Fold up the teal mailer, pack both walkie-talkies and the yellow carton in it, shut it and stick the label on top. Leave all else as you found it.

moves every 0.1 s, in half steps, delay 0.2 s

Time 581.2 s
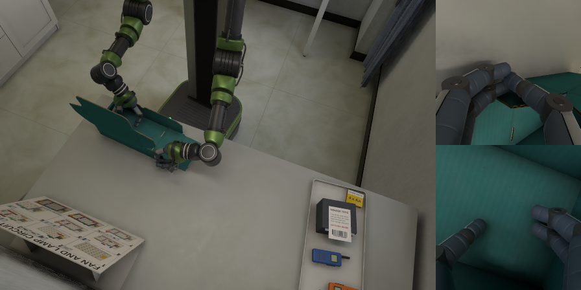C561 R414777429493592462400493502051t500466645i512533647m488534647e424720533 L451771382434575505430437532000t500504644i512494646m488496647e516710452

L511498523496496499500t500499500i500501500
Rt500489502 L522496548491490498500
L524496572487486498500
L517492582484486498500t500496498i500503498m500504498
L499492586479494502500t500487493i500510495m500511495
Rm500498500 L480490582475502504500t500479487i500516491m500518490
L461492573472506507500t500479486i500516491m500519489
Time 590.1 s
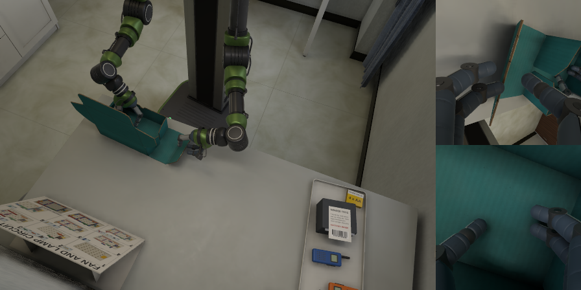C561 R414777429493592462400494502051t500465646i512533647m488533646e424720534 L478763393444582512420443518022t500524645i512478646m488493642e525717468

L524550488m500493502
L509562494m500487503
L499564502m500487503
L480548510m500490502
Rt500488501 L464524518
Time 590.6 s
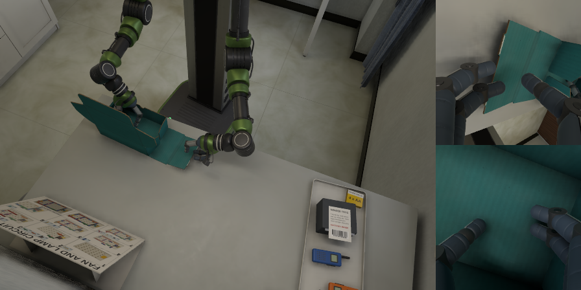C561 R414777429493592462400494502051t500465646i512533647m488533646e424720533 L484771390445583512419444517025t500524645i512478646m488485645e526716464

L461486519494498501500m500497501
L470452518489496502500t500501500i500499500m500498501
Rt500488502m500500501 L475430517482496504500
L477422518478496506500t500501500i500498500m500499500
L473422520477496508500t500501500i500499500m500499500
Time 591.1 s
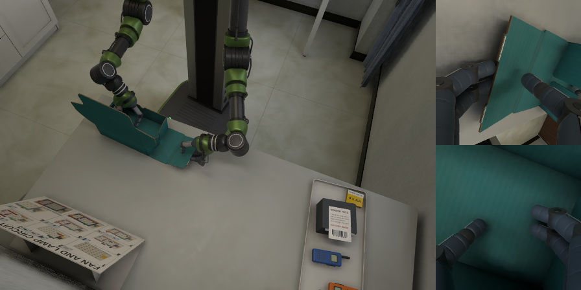C561 R414777429493592462400494502051t500465645i512533647m488533646e424720533 L479772393445583509419444518030t500524645i512477646m488477647e524718470

L466424522479496509500t500502500i500498500m500498499
Rm500501500 L462428524480498510500i500499500
Rt500488502 L455432527482498511500t500502500i500498500m500499499
L452438529483500513500i500499500
L448442531485500514500t500501500i500498500m500499500
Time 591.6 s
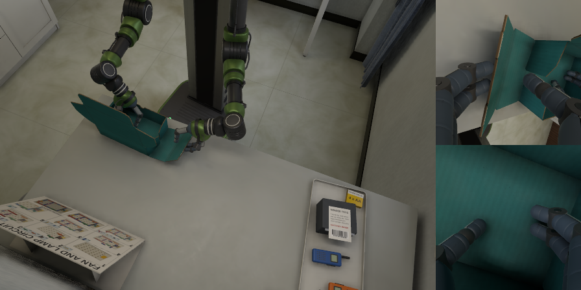C561 R414777429493592462400493502050t500466645i512533647m488533647e424720533 L473757396441580495421444525036t500526645i512475647m488473646e524721481

Rt500488502 L444448533491502513500t500501500i500499500m500501500
L439454532495506514500t500502500i500498500m500501500
L435460534501508513500
L434468533501510513500i500499500
L449480525m500502500
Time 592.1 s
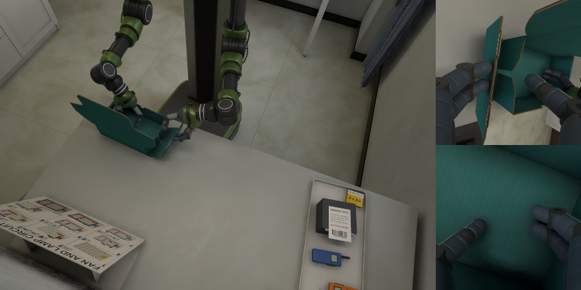C561 R414777429493592462400494502050t500466645i512533647m488533646e424720533 L463746402434575490426440530040t500529645i512473647m488471647e523721488

L469490515501504506500
Rm500501501 Lm500502500
Lm500502500
hold
hold
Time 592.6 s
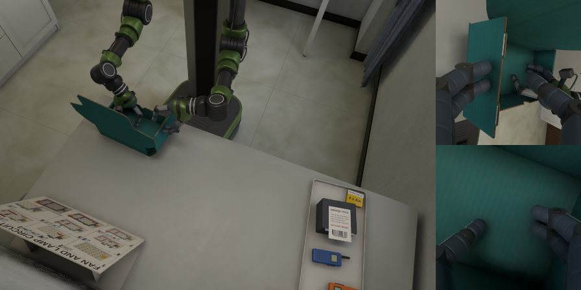C561 R414777429493592462400494502050t500466645i512533647m488533647e424720533 L455742406431572493430436533040t500529645i512472647m488472647e523722488

hold
L536508484496494502500
L571512470492490501500
Rt500489502m500501500 L602518458488484503500
L613520454486484502500
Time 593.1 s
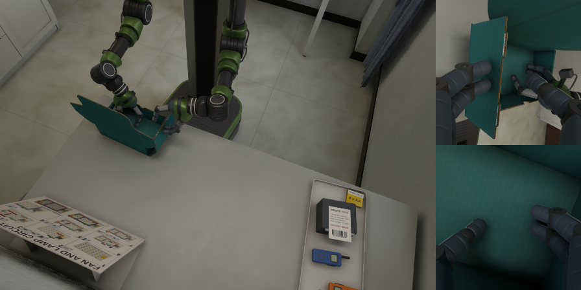C561 R414777429493592462400493502050t500465646i512533647m488533647e424720533 L459743405430571491430436532040t500529645i512472647m488472647e523722489

L617524452487484501500
Rm500501500 L615528451490488500500
L612538448493492500500t500496499i500503499m500503499
L604550450496494499500t500492498i500506499m500506499
L579574464498496496500t500499500i500501500m500501500
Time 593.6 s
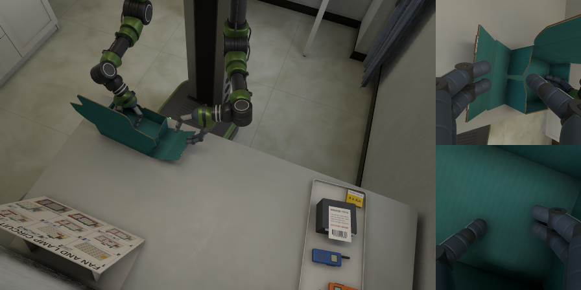C561 R414777429493592462400494502050t500466646i512533647m488533647e424720533 L481747396431569479428438531039t500528645i512473646m488473646e525721488

L549598477499496492500
L521616491501496488500t500503501
L507620498499496487500
L499590502
L495554504
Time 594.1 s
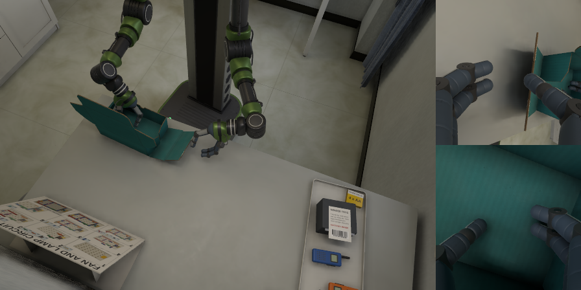C561 R414777429493592462400494502050t500466646i512533647m488533647e424720533 L491765391434571476425441529036t500527645i512474646m488475646e527721482

L473518513
L448498524t500503500i500497500m500496500
L431476534500500503500
L424458536501502508500t500504500i500496500m500495500
L427446536502504511500t500506500i500495500m500495500
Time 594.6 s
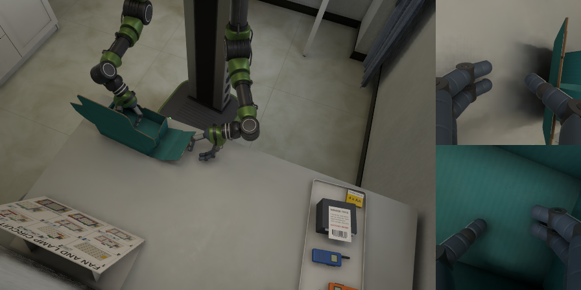C561 R414777429493592462400494502050t500466646i512533647m488533647e424720533 L485771394436573476423443529040t500529645i512472646m488472646e526721485

L428442534501506513500t500506500
L428444534501506513500t500505500
L429448532502506514500t500498500i500503500m500503500
L437464528509506521500t500494499i500505499m500504499
L445482524516510529500t500485497i500511498m500511498
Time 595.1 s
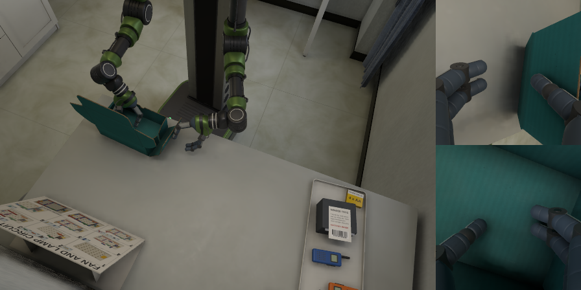C561 R414777429493592462400494502050t500466646i512533647m488533647e424720533 L471760400430568478429437531049t500534645i512468646m488468646e525722492

L454496519523512537500t500479494i500517496m500517496
L457502518526514539500t500504502i500498501m500498501
L458506516528512540500t500513504
Rm500500501 L458506516526512542500t500517504
L458506516526512542500t500512502
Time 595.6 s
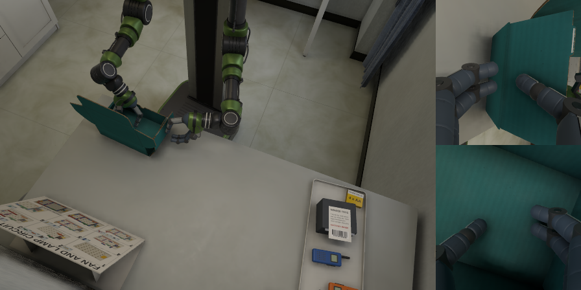C561 R414777429493592462400494502050t500466646i512533647m488533647e424720533 L461758405416553492447419525033t500525645i512475646m488475646e524722488

Rt500488501 L458506516524512538500t500510501i500496500m500497500
L462506514516510522500i500497500
L467506511506508505500t500506500i500496500m500496500
Rm500501500 L472506512497506488500
L473508513491504479500t500504499i500496500m500496500
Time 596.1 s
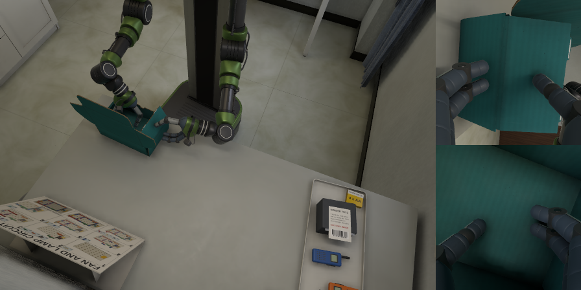C561 R414777429493592462400493503051t500465645i512533647m488533647e424720534 L453758409407535505466407517053t500539646i512469646m488469646e522720481

Rt500489502 L471510513488504472500t500502499
L471512513488504469500t500500499
L472514512483502465500t500498500
L475512507480498463500t500498500
L475514507478496462500t500496500i500503500m500504500
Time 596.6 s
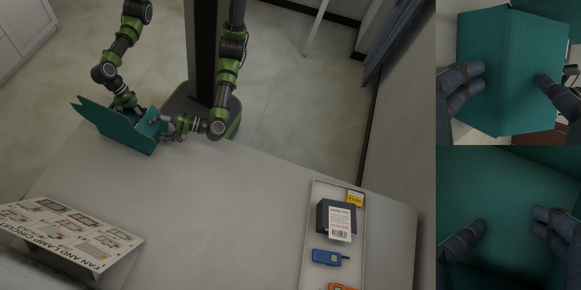C561 R414777429493592462400493502050t500466645i512533647m488533647e424720533 L449760411414551504451416524059t500541645i512465646m488465646e522721485

L476514505477496461500t500495500i500505500m500505500
L476514505477496461500
L475516504474494458500
L472530504458492439500
L469542505440490419500
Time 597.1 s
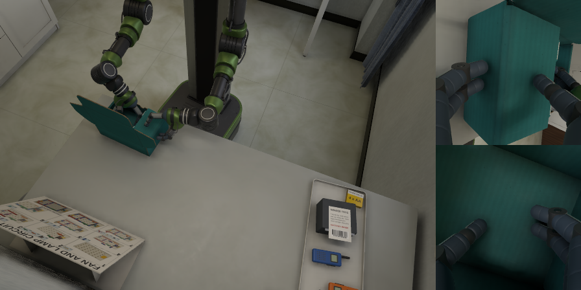C561 R414777429493592462400493502050t500466645i512533647m488534647e424720533 L446762412430571493431436534053t500537645i512469646m488464646e522722491

Rm500499500 L475542504439492421500
L483532500447494434500m500505500
Rt500488502 L491526498456496448500i500503499
L495524496461498452500t500498500i500504499
L498524496463500456500t500494499i500508499m500507500
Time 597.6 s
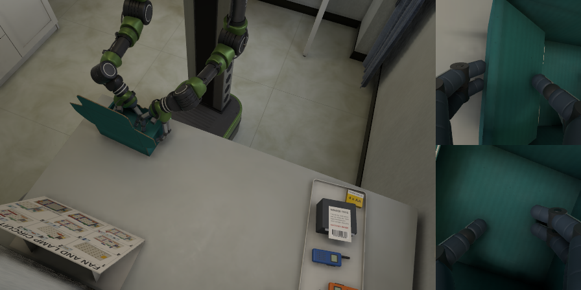C561 R414777429493592462400493502050t500466645i512533647m488533646e424720533 L443769412469587462411487544052t500536645i512468646m488466646e523722496

L499522494465502460500t500493499i500508499m500507499
L502516494471502472500t500492499i500510499m500507499
L503514492477502481500t500493499i500511498m500507499
L503512492481502486500t500493499i500512498m500508499
Rt500488503 L503510492483502490500t500492499i500513498m500508499
